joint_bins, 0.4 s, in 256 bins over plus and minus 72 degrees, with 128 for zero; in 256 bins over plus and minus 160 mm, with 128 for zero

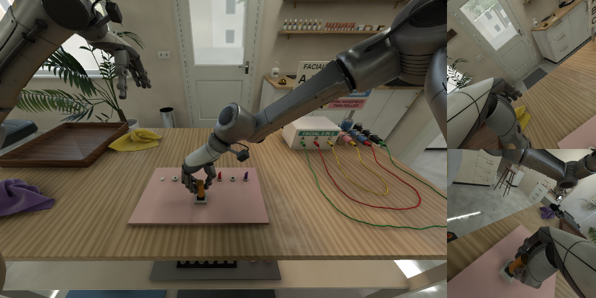R joints 122 39 -123 111 -6 24 100, 450 93 78, 0 0 -100, -26 97 0, 16, tips 16 34 134, 26 67 135, 6 65 135, -11 61 131. L joints 79 68 -28 113 79 -108 55, 607 295 330, 0 0 -100, -100 0 0, 104, tips 9 10 133, 25 -112 135, 7 -113 135, -11 -113 131. Torso joints 585. Camera 143 6 450, 81 4 -59, 5 -100 0

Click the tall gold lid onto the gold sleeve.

127 127 128 128 128 127 127 1 129 132 126 128 126 127 128 128 129 128 128 128 128 128 128 128 128 128 128 255 128 128 128 128 128 128 128 128 128 128 128 128 128
